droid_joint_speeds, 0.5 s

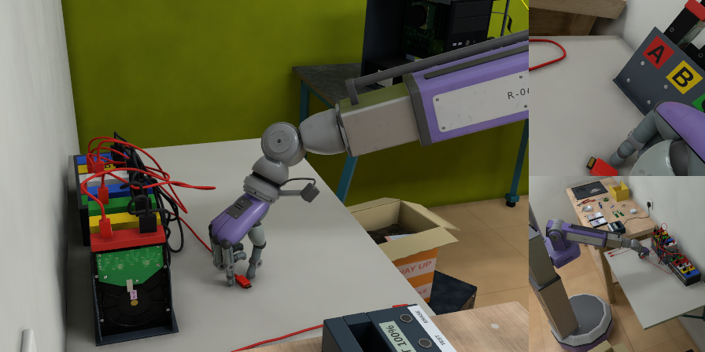R joints 40 71 92 33 -49 -55, 571 -316 14, -3 7 -100, 100 0 -3, 9, tips 15 28 122, 15 67 123, 6 36 87, -9 32 78, -18 32 70. Torso joints 705. Base. Camera 1033 397 604, -52 -74 -43, -82 57 2

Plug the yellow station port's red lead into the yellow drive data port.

[0.00, 0.00, 0.000, 0.00, 0.00, 0.00, 1.00, 0.000, 0.015, 0.001, 0.002, -0.005, 0.000, 0.000, 0.000, 0.000, 0.000, 0.000, 0.000, 0.000, 0.000, 0.000, 0.000, 0.000, 0.000, 0.000]
